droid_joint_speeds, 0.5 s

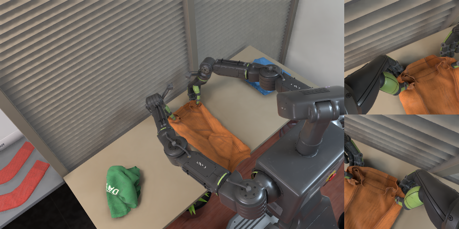R joints 81 11 -90 35 96 -63 32, 647 -76 36, -40 34 -85, 90 0 -43, 20, tips 15 29 124, 21 64 125, 4 64 125, -13 64 122, -28 66 110. L joints 80 10 -83 33 90 -65 30, 653 77 39, -39 -34 -86, -91 0 42, 20, tips 15 -29 124, 21 -64 125, 4 -64 125, -13 -64 121, -27 -66 109. Torso joints 479. Base. Camera -163 561 1290, 52 -31 -79, -63 -76 -12

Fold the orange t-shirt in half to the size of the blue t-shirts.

[0.03, 0.09, -0.03, 0.21, -0.11, 0.15, 0.03, 0.68, 0.000, -0.003, 0.000, 0.000, 0.004, 0.000, 0.002, 0.002, 0.000, 0.000, 0.003, 0.000, -0.002, 0.003, 0.000, 0.02, 0.09, -0.03, 0.21, -0.10, 0.14, 0.05, 0.67, 0.000, 0.003, 0.000, 0.000, -0.004, 0.000, 0.000, -0.003, 0.000, 0.000, -0.004, 0.000, 0.000, -0.004, 0.000, 0.000, 0.000, 0.000, 0.000]
